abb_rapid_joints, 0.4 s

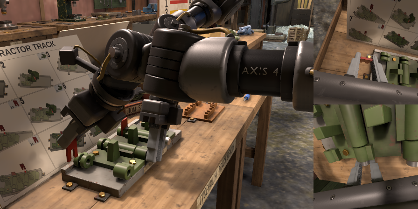R joints 37 14 -71 71 -47 -35 137, 466 -28 37, 14 33 -93, -37 -85 -36, 19. L joints 18 9 -29 83 -17 -51 26, 607 93 135, 61 -27 -74, -40 -92 0, 25. Torso joints 945. Base. Camera 427 618 380, 5 -94 -33, -100 -5 0
T_ROB_R: MoveAbsJ [37.0,14.1,-71.1,71.4,-46.6,-35.0,137.4], vmax, fine, tool0;
T_ROB_R: g_MoveTo 19.1;
T_ROB_L: MoveAbsJ [18.0,8.7,-29.1,82.8,-16.5,-50.8,25.6], vmax, fine, tool0;
T_ROB_L: g_MoveTo 25.0;
Set_torso [945.1];
Set_base [0.0,0.0,0.0];

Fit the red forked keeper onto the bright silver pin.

T_ROB_R: MoveAbsJ [37.1,13.9,-71.1,71.3,-46.9,-35.5,137.6], vmax, fine, tool0;
T_ROB_R: g_MoveTo 32.1;
T_ROB_L: MoveAbsJ [17.9,8.7,-29.1,83.0,-16.5,-50.9,25.6], vmax, fine, tool0;
T_ROB_L: g_MoveTo 10.1;
Set_base [0.3,0.0,0.0];
